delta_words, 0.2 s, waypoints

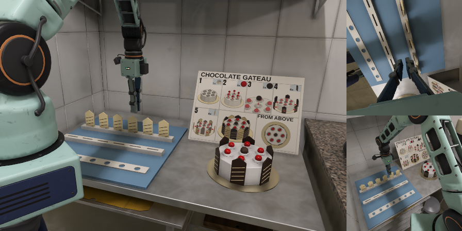R -139 297 940, 0 100 0, 32 0 95, 12. Base. Camera 1251, 1 33 94, 100 -2 0

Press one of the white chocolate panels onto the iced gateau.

R left 50 down 2 away 41 tipaway 1 ccw 1 B500500500
